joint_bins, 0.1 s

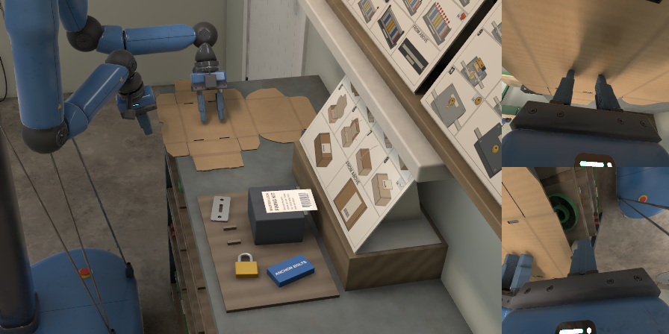R joints -54 -12 111 -8 -84 -35, 301 39 20, 26 12 -96, -97 4 -26, 0. L joints -5 8 85 30 -90 -85, 484 68 20, 1 -51 -86, 100 -1 1, 39. Torso joints 770. Base. Camera 160 -1668 1124, 20 79 -59, 97 -22 3

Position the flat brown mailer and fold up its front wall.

127 127 128 128 129 130 0 128 128 129 128 128 128 108 128 128 128 128
